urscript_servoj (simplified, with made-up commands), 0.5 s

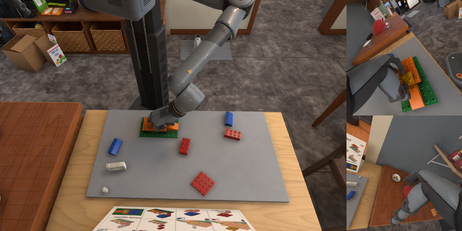R joints 97 40 -50 89 -112 102 -117, 525 42 475, 0 0 -100, 100 0 0, 96, tips 17 -13 122, 29 106 123, 6 107 125, -18 107 121. L joints -18 84 -9 112 110 -45 -56, 395 383 50, -7 -3 -100, -55 84 1, 14, tips 17 -25 108, 26 -66 109, 6 -45 64, -14 -42 57. Torso joints 753. Base. Camera 768 633 743, -51 -27 -81, -45 89 -2
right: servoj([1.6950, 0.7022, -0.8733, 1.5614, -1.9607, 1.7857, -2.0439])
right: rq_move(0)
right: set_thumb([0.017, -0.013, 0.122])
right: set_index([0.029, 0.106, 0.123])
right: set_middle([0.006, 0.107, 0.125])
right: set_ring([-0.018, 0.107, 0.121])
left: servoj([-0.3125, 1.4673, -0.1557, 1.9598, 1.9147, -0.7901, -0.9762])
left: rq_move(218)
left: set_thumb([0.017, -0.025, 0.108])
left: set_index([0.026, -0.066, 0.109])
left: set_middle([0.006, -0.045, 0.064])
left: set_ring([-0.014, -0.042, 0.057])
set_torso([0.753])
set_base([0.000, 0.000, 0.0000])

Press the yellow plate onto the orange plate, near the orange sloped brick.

right: servoj([1.6956, 0.7026, -0.8727, 1.5623, -1.9601, 1.7868, -2.0433])
left: servoj([-0.3243, 1.4720, -0.1464, 1.9637, 1.9199, -0.7868, -0.9792])
left: rq_move(213)
left: set_thumb([0.017, -0.023, 0.108])
left: set_index([0.026, -0.068, 0.109])
left: set_ring([-0.013, -0.042, 0.057])
set_base([0.000, 0.000, -0.0003])
